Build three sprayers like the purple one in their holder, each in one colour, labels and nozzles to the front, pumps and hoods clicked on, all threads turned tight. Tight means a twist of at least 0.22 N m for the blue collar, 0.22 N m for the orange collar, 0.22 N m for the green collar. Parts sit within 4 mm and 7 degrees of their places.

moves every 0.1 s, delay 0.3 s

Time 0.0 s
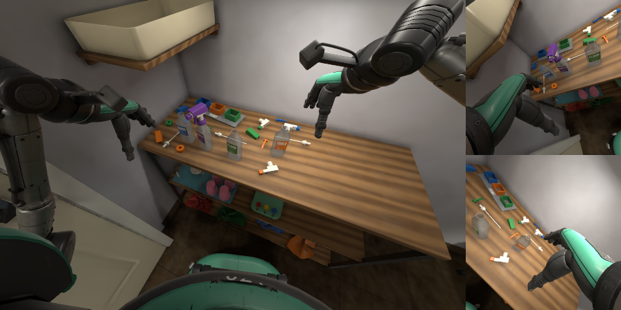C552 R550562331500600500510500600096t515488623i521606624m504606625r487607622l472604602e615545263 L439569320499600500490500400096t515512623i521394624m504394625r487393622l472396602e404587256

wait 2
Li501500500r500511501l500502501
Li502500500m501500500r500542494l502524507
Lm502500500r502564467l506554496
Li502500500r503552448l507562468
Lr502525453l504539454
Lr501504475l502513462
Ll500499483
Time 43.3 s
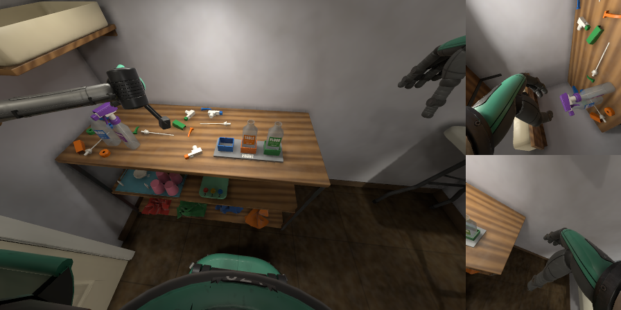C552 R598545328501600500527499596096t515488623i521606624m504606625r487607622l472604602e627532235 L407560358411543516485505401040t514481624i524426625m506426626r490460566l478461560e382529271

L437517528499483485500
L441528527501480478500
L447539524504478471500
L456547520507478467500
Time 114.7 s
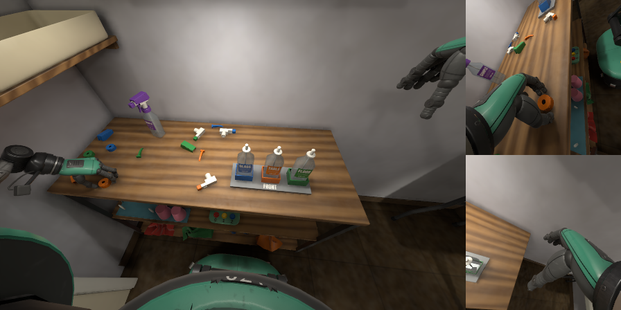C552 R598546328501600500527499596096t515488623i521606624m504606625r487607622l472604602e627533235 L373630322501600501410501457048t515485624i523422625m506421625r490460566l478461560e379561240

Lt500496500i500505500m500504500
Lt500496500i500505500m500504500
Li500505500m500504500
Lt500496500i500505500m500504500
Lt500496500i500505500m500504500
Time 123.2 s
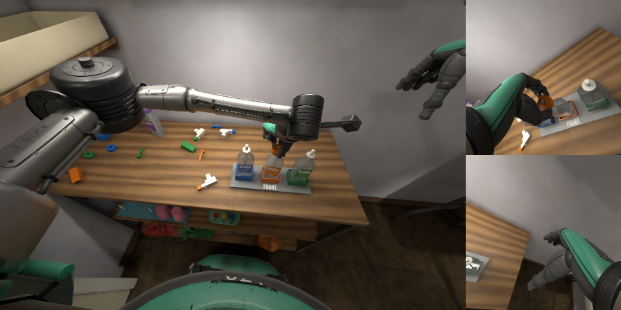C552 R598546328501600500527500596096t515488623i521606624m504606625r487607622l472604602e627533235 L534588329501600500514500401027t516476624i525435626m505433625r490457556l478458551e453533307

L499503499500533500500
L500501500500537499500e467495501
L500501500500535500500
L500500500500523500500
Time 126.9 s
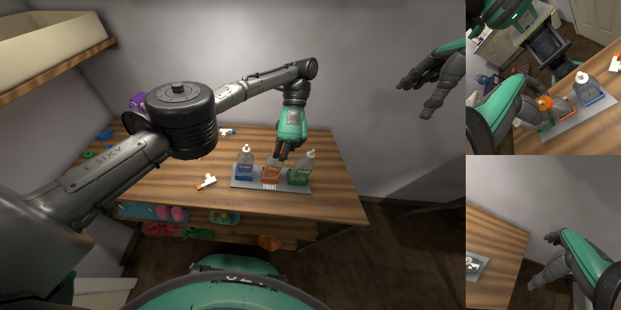C552 R598546328501600500527499596096t515488623i521606624m504606625r487607622l472604602e627533235 L534590328500600500516500599031t515478624i524433625m506431625r490457556l478458551e481536297

Lt500504500i500492500m500495500r500501502l500501501
Lt500503500i500494500r500503503l500502504
Lt500501500r500502506l501503504
Lt500499500r500501504l501501505
L500500499500495500500r500500503
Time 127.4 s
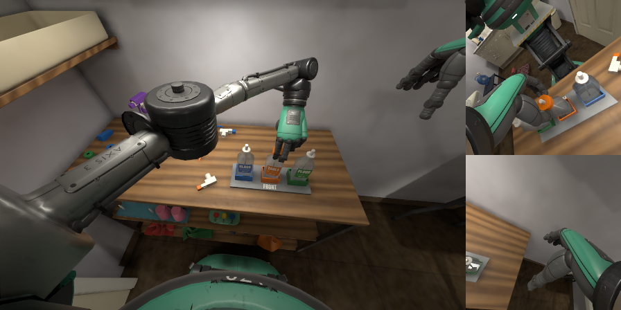C552 R598546328501600500527499596096t515488623i521606624m504606625r487607622l472604602e627533235 L534590328500600500516500599040t515482624i524427626m506427625r490458558l478459552e481536297

L500501500500476500500r500500502l500500502e468502516
L499501500500456500500r500500502l500500502
L498500501500444499500r500500502
L499498500500442499500r500500502l500500502e426507515
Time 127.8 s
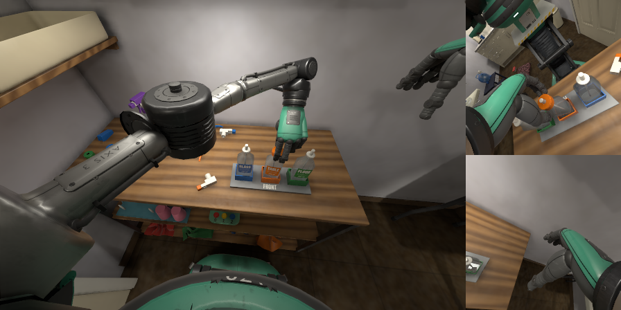C552 R598546328500600500527499596096t515488623i521606624m504606625r487607622l472604602e627533235 L534590328500600500504500600040t515481624i524426625m507426625r490460562l479461557e476537300

L499498499500442499500r500500502
L500499499500443499500r500500502l501500501e437497502
L500499499500443498500
L500499499500445498500e456481497
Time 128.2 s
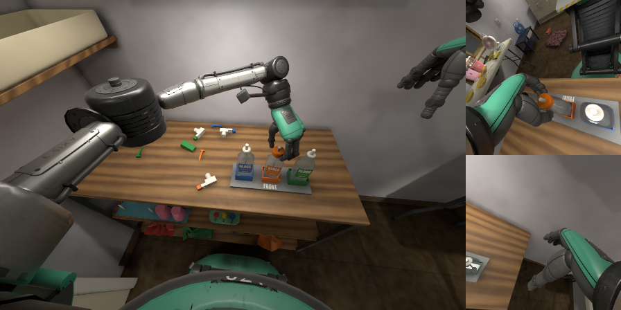C552 R598545328501600500527499596096t515488623i521606624m504606625r487607622l472604602e628533235 L534590328499600501432498573040t515481624i524426625m507426625r490460565l478461559e449539307

L500499499500450498500
L500499500500456499500
L500499499500459499500
L501499499500459500500
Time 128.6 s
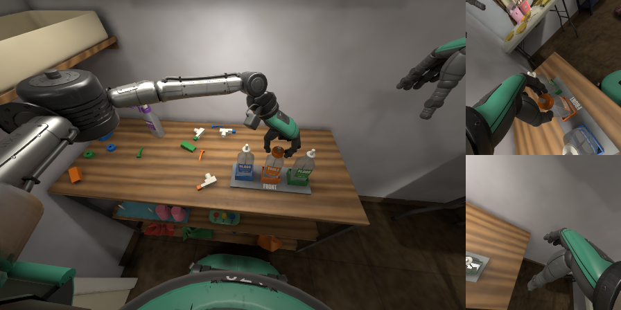C552 R598546328500600500527500596096t515488623i521606624m504606625r487607622l472604602e627533235 L534590328499600501401499514040t515481624i524426625m507426625r490460566l479461559e434536306

L501500499500458500500
L501500500500454500500
L500499501500448499500
L500499501500444499500
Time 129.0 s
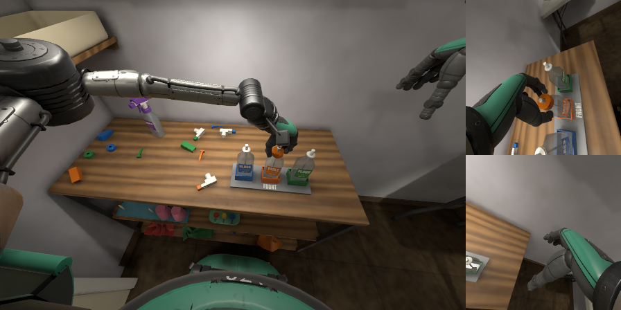C552 R598546328501600500527500596096t515488623i521606624m504606625r487607622l472604602e627533235 L534590328499600501413500450040t515481624i524426625m507426625r490460566l479461559e430525306

L501499501501442500500
L501500500501442501500e551504501
L501500500500442501500
L500499500500454501500t500495500i500505500m500505500
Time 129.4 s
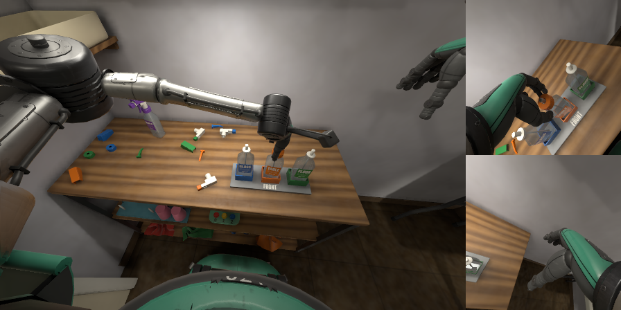C552 R598546328501600500527499596096t515488623i521606624m504606625r487607622l472604602e628533235 L534590328501600500471501404040t515481624i524426625m507426625r490460566l479461559e442526307

L499499499500475501500
Lt500495500i500505500m500505500
L499500499t500495500i500506500m500505500
Lt500501500m499500500
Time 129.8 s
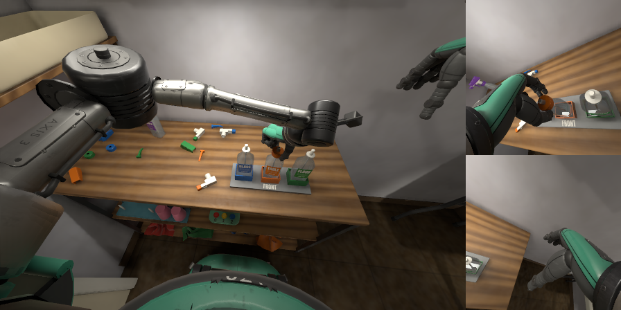C552 R598546328501600500527499596096t515488623i521606624m504606625r487607622l472604602e627533235 L534590328500600501532501405033t515478624i524429626m507429625r490460566l479461559e457529306

Lt500497499i500501499m500501499
Lt500490498i499503499m500503499r500500498l500500499
Lt501483496i499505498m500506498r500500497l500500497
L499500500499511500500t501488498i499505499m500505499e490496502
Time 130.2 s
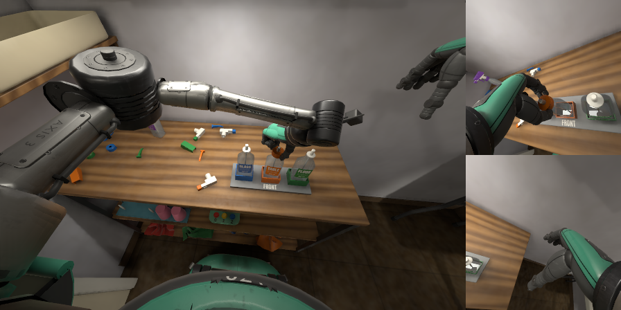C552 R598546328501600500527499596096t515488623i521606624m504606625r487607622l472604602e627533235 L534590328500600501533501405032t515479625i524433626m506431625r490460566l479461559e458529306

L500500500499531500500t501489498i499506499m500506499r500500497
L499500500500546500500r500500497l501499498e461489503
L499500500500552500500t500487497i499507498m500506498l501499498
L499500500500553500500t500485496i500507498m500507497r500500497l501499498
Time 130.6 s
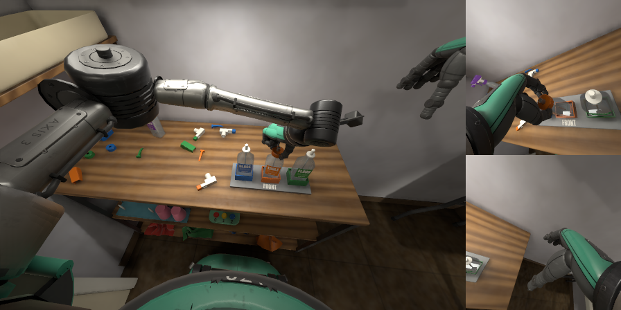C552 R598545328500600500527500596096t515488623i521606624m504606625r487607622l472604602e627533235 L534590328500600500515500401029t516476624i523432625m506431625r490460563l479461557e453527307

L499501499499554499500t500484496i499508498l500500498e458499497
L500501500499552499500r500500497l500500498
L500500500500548499500l500500498
L500500500500545499500i499508498r500499498e485496497
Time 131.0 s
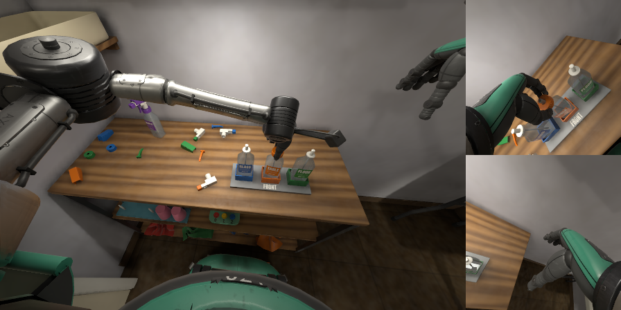C552 R598546328501600500527499596096t515488623i521606624m504606625r487607622l472604602e627533235 L534590328499600501444500417029t516476624i524432625m506432625r490460560l479460554e436525307

L499500500500543499500
L500500501500541499500t499484496l500499499
L500500500499541500500r499499499e505521502
L500500500499543500500
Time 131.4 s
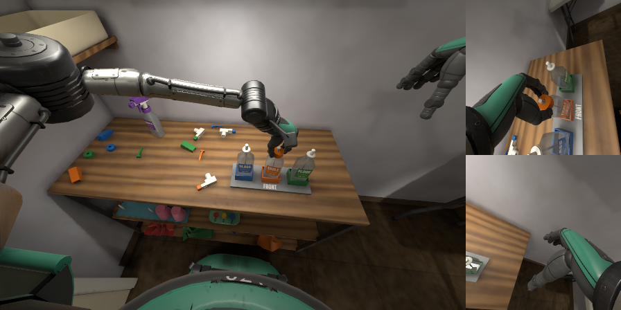C552 R598546328501600500527499596096t515488623i521606624m504606625r487607622l472604602e627533235 L534590328499600501405500468029t516476624i524432625m506432625r491459557l479460552e430524306

L500500500500545500500
L500500501500548500500r500498499e531519502
L500500501500551500500
L500500500500553500500
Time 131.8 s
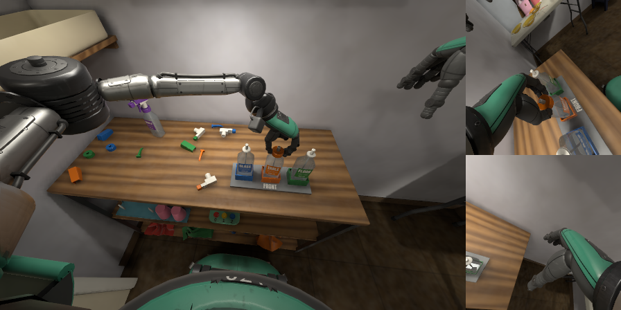C552 R598545328501600500527499596096t515488623i521606624m504606625r487607622l472604602e627533235 L534590328499600501404499526029t515476624i524432625m506432625r490458557l478459551e434534306

L500500500500553500500e559501496
L500500500501553500500
L500500500501549500500
L500499500500531501500
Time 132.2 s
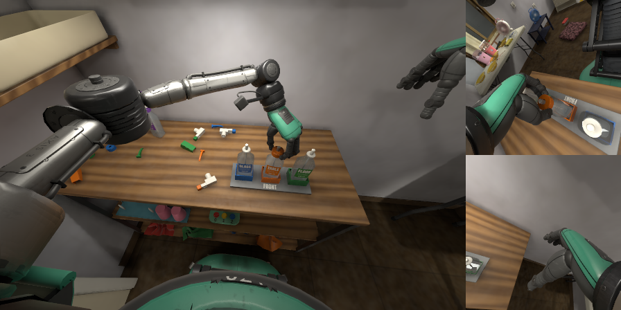C552 R598546328501600500527499596096t515488623i521606624m504606625r487607622l472604602e627533235 L534590328501600500445501584029t515476624i524432625m506432625r490457556l478459551e454538306

L500499500
L499500501501502501500
hold
hold
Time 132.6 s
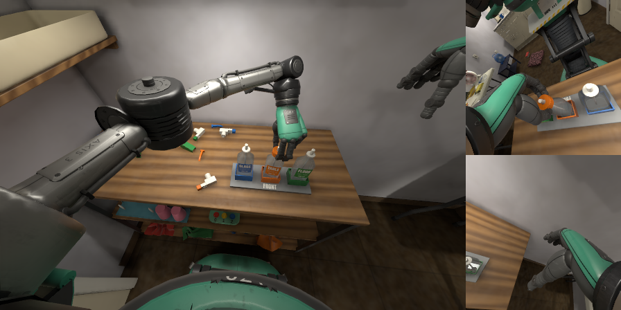C552 R598546328501600500527499596096t515488623i521606624m504606625r487607622l472604602e627533235 L534590328501600499488501599029t515476624i524432625m506431625r490457556l478459551e470537302

hold
Lt501485497
Lt501493499i500503499m500504499
Lt500501500i500499500m500499500
